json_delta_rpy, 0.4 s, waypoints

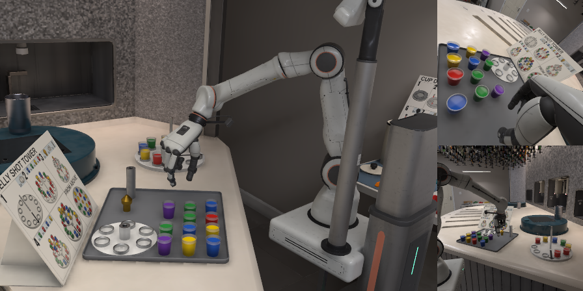R 437 361 97, 1 0 -100, -6 100 0, 30, tips 21 31 176, 21 102 178, 9 61 105, -14 57 94, -30 56 84. Camera -687 1247 719, 69 -64 -33, -66 -74 6

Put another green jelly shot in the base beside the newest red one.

{"arm": {"position": {"x": -100.6, "y": 38.0, "z": -10.5}, "rotation": {"roll": 0.3, "pitch": 0.7, "yaw": 6.1}, "thumb": {"thumb_x": 0.1, "thumb_y": -0.1, "thumb_z": 0.0}, "index": {"index_x": -0.1, "index_y": -0.6, "index_z": -0.1}, "middle": {"middle_x": -0.2, "middle_y": 0.0, "middle_z": -0.5}, "ring": {"ring_x": 0.3, "ring_y": -0.1, "ring_z": -0.2}, "little": {"little_x": 0.3, "little_y": 0.1, "little_z": -0.5}}}
